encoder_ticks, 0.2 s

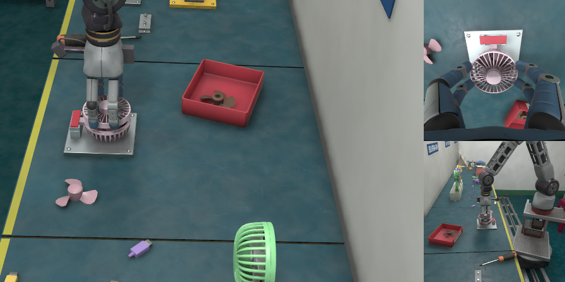R joints 50 26 118 -1 36 -73, 599 -366 72, -1 0 -100, 92 39 -1, 74, tips 19 -46 147, 18 44 146, -18 45 146, -18 -47 147. Torso joints 364. Base. Camera -259 -864 839, 72 24 -65, 36 -93 6
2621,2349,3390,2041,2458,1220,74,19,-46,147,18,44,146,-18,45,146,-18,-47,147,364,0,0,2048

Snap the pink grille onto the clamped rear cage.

2621,2359,3393,2041,2445,1220,60,18,-25,144,18,13,141,-18,12,140,-18,-12,140,364,0,0,2048
